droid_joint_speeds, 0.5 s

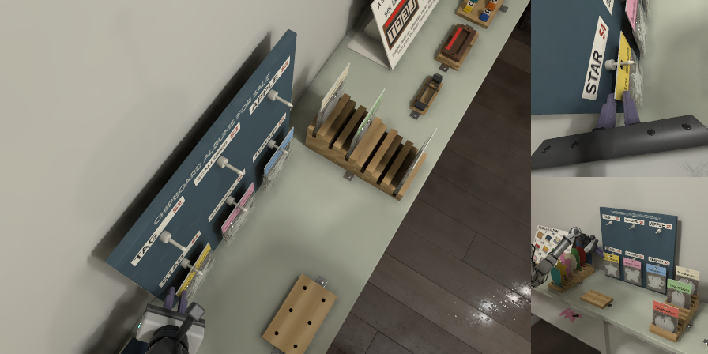R joints -65 52 49 87 -74 -85 -113, 833 207 176, 54 -48 -69, -83 -46 -32, 14. Torso joints 685. Base. Camera 606 187 1162, 26 -27 -93, -73 -68 0

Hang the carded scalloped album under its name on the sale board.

[-0.01, -0.03, 0.00, 0.03, 0.03, 0.05, 0.05, 0.88, 0.000, 0.000, 0.000, 0.000]
